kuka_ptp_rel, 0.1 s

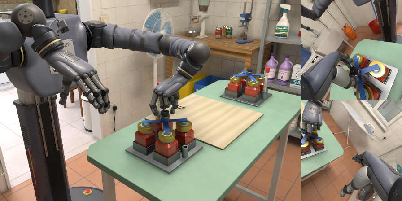R joints 78 59 -49 120 -103 90 -145, 490 -225 287, 1 0 -100, 94 34 0, 96, tips 15 -12 123, 21 106 124, 4 106 125, -13 107 122, -28 104 102. L joints 82 27 -76 73 117 -92 -79, 529 82 154, 0 0 -100, 60 80 0, 35, tips 16 -22 124, 24 -72 125, 6 -72 126, -10 -40 60, -22 -40 54. Torso joints 690. Base. Camera 990 -634 557, -54 74 -39, 81 59 -1

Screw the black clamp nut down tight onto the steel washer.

R: PTP_REL {A1 -0.08, A2 0.08, A3 0.01, A4 -0.01, A5 0.01, A6 -0.09, A7 -0.07}
L: PTP_REL {A1 -0.49, A2 3.36, A3 -0.02, A4 5.43, A5 -2.82, A6 6.94, A7 11.08}
L: GRIP(36.2)
L: SET_little({little_x 0.2, little_y -0.2, little_z 1.3})
